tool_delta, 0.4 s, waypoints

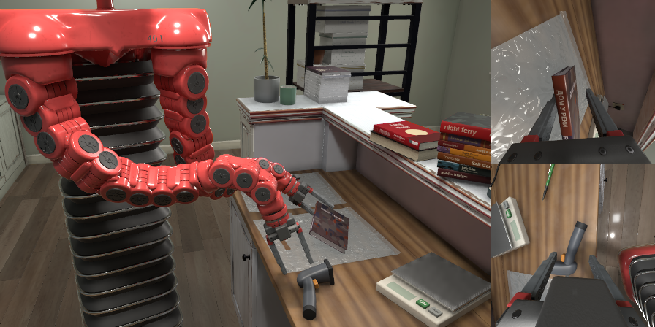R 135 658 955, 38 92 -9, -92 37 -12, 64. L 290 714 1367, 82 55 -19, 53 -84 -14, 50. Camera 778, 0 36 93, 100 0 0

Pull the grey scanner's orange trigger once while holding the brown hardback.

R500500500500499499500 L500500499498500500530
